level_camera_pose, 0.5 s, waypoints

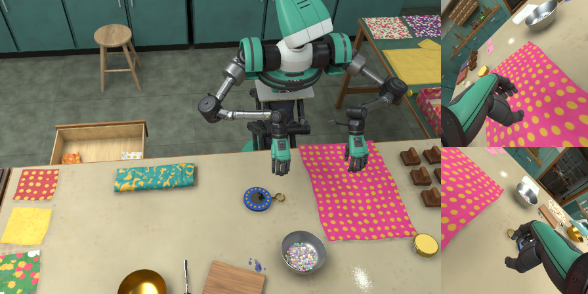R 274 1317 1059, 0 100 0, 11 0 -99, 42, tips 15 19 124, 21 75 125, 4 76 125, -12 76 122, -28 78 109. L 555 1317 1078, -1 100 0, -11 0 99, 42, tips 15 -18 124, 21 -75 125, 4 -76 125, -13 -76 121, -28 -77 109. Base. Camera 2270, 1 75 66, 100 -1 0
R568829515500600500511500401042t500500500i500500500m500500500r500500500l500500500 L639829520499600500489500599042t500500500i500500500m500500500r500500500l500500500 B500500500

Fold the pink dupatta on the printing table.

L639829520500600500489500599042 B537611501
